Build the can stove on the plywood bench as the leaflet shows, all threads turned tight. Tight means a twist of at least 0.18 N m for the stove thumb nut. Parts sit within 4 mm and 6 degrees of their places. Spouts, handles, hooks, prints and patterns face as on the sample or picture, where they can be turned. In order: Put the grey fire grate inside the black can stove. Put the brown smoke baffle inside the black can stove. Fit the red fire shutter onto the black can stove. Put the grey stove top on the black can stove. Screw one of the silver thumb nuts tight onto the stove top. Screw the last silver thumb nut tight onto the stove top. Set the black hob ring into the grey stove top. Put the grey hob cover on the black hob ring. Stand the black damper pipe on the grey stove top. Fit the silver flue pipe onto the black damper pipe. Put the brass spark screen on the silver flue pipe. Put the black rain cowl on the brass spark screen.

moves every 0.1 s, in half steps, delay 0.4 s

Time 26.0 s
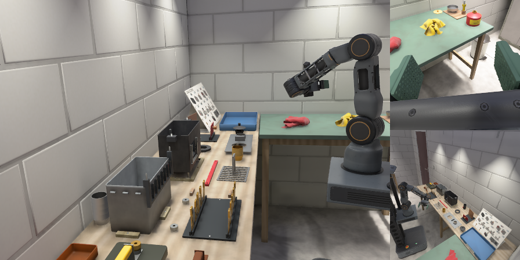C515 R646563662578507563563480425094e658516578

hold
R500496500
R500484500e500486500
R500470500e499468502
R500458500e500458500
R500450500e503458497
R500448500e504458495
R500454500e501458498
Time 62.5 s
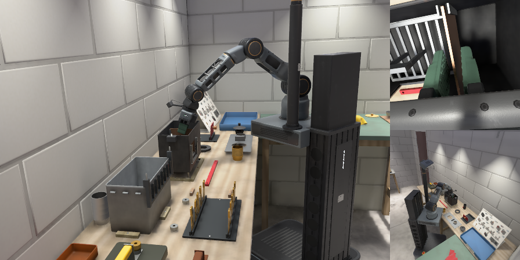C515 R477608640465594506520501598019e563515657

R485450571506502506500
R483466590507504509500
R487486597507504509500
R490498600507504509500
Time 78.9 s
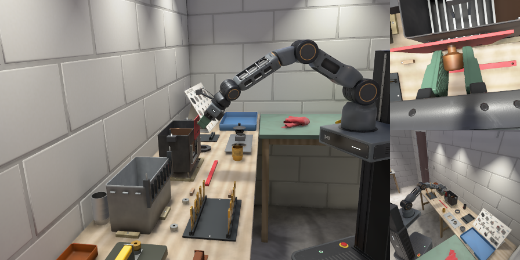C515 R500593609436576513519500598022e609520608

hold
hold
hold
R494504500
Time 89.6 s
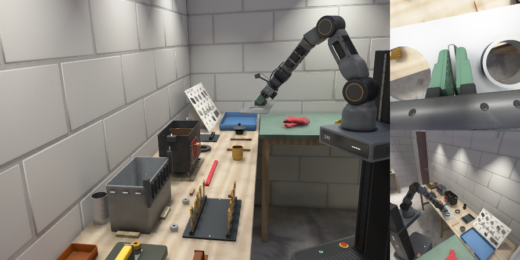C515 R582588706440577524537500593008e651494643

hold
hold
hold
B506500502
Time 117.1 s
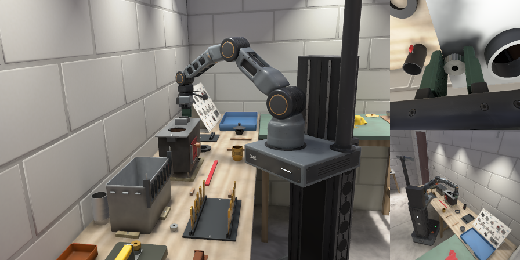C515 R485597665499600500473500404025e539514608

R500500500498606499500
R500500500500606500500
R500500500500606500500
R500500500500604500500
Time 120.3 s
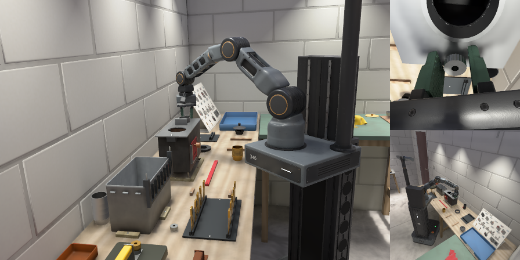C515 R485597665499600500401499484034e539514608

R501498498500394500500
R500498500500396500500
R500500500502396501500
R500502500502396501500
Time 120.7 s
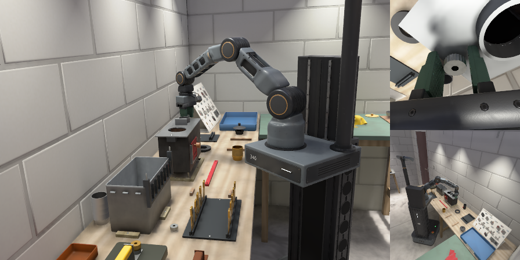C515 R485597665499600500441499419034e539514608

R500500500500394500500
R500498500500394500500
R500500500500396500500
R500500500500400500482
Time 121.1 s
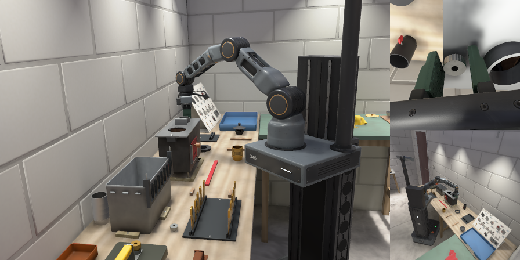C515 R485597665499600500515500401034e539514608

R500500500500420500500
R500500500502448501500
R500500500502474501500
hold
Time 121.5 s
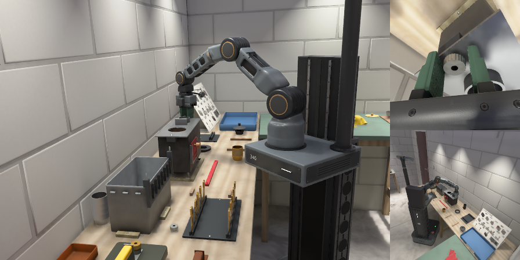C515 R485597665500600500580500440034e539514608

hold
hold
hold
hold
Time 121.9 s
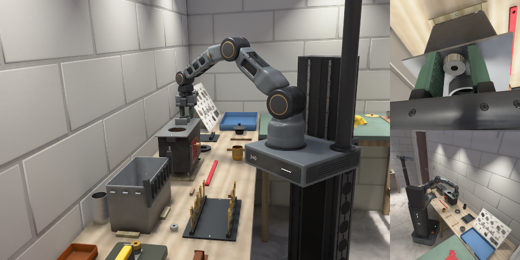C515 R485597665499600501595501470034e539514608

hold
R500500500500516500500
R500500500500538500500
R500500500500568500500
R500500500500590500500
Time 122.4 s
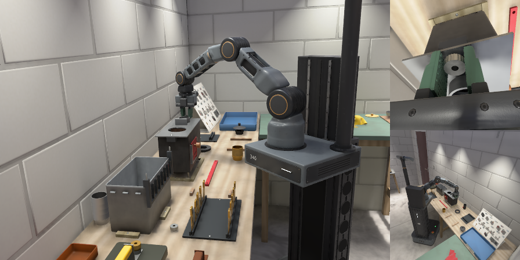C515 R485597665499600501595501469025e539514608

R500500500500602500500
R500500500500604500500
R500500500499606502500
R500500500499606502500
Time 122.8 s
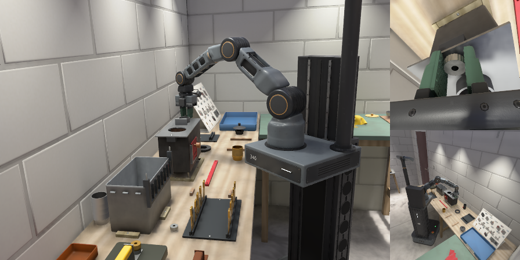C515 R485597665500600501583501445025e539514608

R500500500500606500500
R500500500500606500500
R500500500499606502500
R500500500499604502500
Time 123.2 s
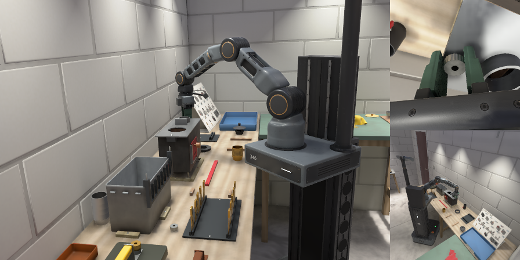C515 R485597665499600501522501402025e539514608

R500500500500604500500
R500500500500606500500
R500500500499606502500
R500500500499604502500
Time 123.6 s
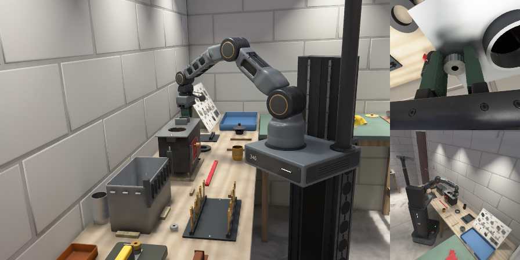C515 R485597665499600501446500416025e539514608

R500500500500604500500
R500500500500606500500
R500500500499606502500
R500500500501606503500
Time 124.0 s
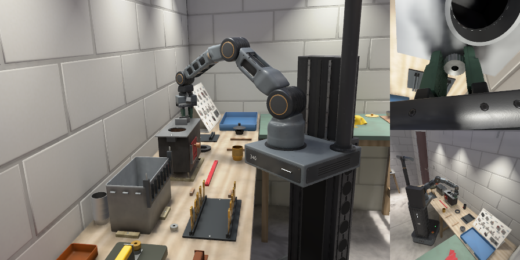C515 R485597665499600501403500478025e539514608

R500498500502604501500
R500498500500604500500
R500498500500604500500
R500498500502606501500
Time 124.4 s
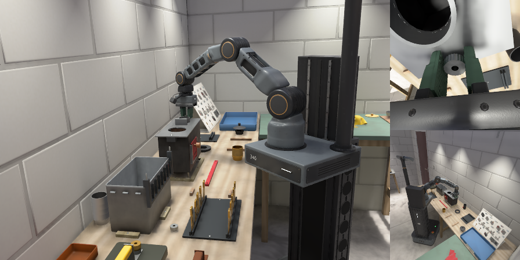C515 R485597665499600501415499553025e539514608

R500498500502606501500
R500498500500602500510
R500498500502578501509
R500500500502548501500
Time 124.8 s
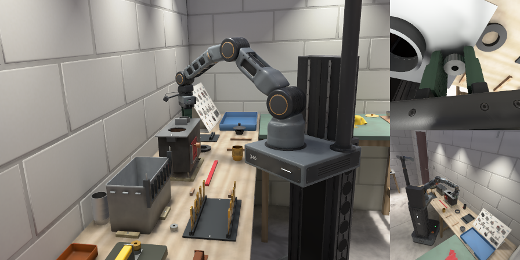C515 R485597665500600501476499597025e539514608

R500500500500510500500
R500500500500474500500
R500500500500436500500
R500500500500408500500
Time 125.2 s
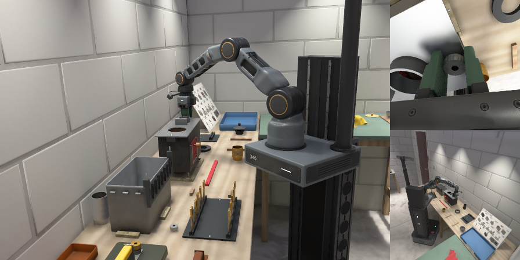C515 R485597665500600501545499590025e539514608

R500500500500396500500
R500500500500394500500
R501500498500394500500
R501500498500394500500
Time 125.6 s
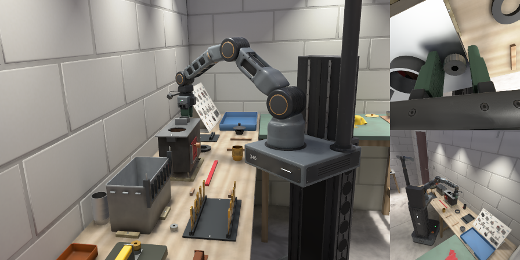C515 R485597665499600501531499595034e539514608

R500500500500396500500
R500500500500396500500
R500500500500396500500
R500500500500394500500
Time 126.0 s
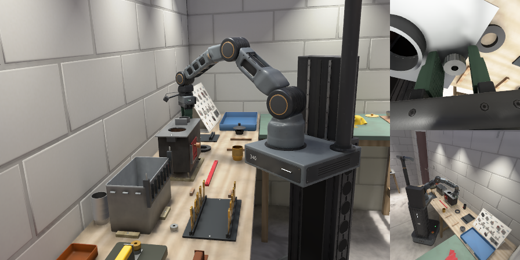C515 R485597665499600501455499589034e539514608

R500500500500394500500
R500500500500394500500
R500500500500396500500
R500498500500394500500
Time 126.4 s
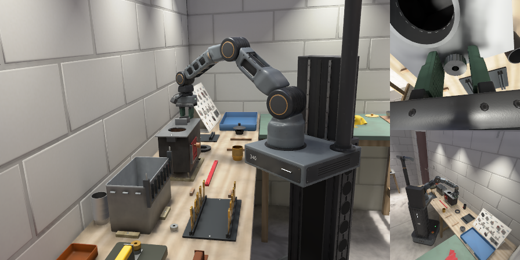C515 R485597665499600501405499532034e539514608

R500500500500394500500
R500500500500396500500
R500500500500396500500
R500500500500394500500
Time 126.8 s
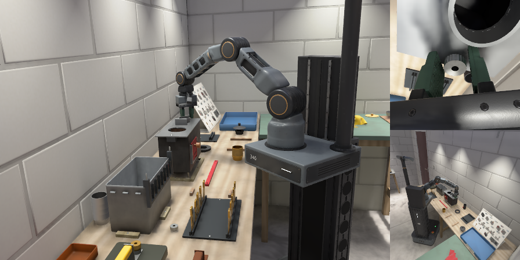C515 R485597665499600501410499456034e539514608

R500500500500394500500
R500500500502394501500
R500500500502396501500
R501498498500396500500
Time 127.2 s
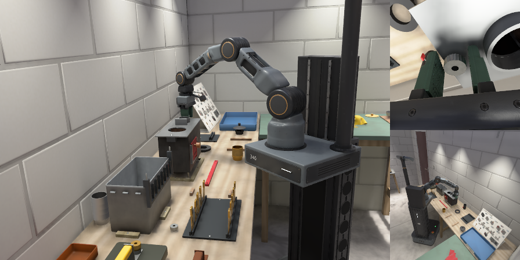C515 R485597665499600500467500406034e539514608

R500500500501394498500
R500500500501398498482
R498500499500422500500
R500500500500448500500
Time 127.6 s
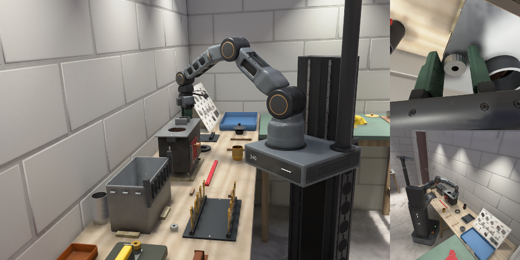C515 R485597665499600501543501410034e539514608

R500500500500474500500
hold
hold
hold
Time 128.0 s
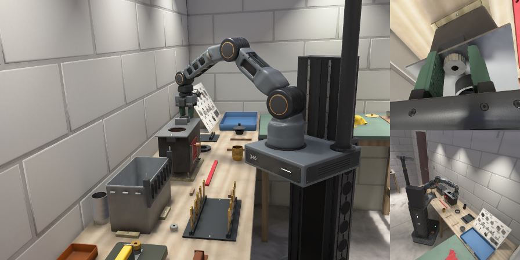C515 R485597665500600501591500459031e539514608

hold
R500500500500516500500
R500500500500538500500
R500500500500568500500
R500500500500592500500
